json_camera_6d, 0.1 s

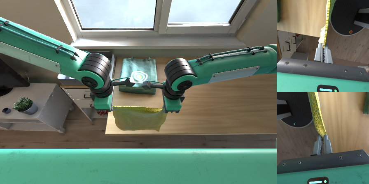R 116 72 503, 0 58 81, -1 -81 58, 5. L -115 64 483, -1 57 82, 1 82 -57, 3. Base. Head 0 54. Camera 1459, 0 -58 -81
{"right": {"position": [0.116, 0.072, 0.503], "rotation": [-1.000, 0.008, -0.005, -0.009, -0.815, 0.580], "gripper": 0.005}, "left": {"position": [-0.115, 0.064, 0.483], "rotation": [1.000, -0.006, 0.011, 0.011, 0.819, -0.574], "gripper": 0.003}, "base": [0.000, 0.000, 0.000], "head": [0.000, 0.948]}

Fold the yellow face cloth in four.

{"right": {"position": [0.117, 0.072, 0.503], "rotation": [-1.000, 0.007, -0.004, -0.008, -0.815, 0.580], "gripper": 0.007}, "left": {"position": [-0.116, 0.064, 0.483], "rotation": [1.000, -0.007, 0.012, 0.013, 0.818, -0.574], "gripper": 0.003}, "base": [0.000, 0.000, 0.000], "head": [-0.001, 0.948]}
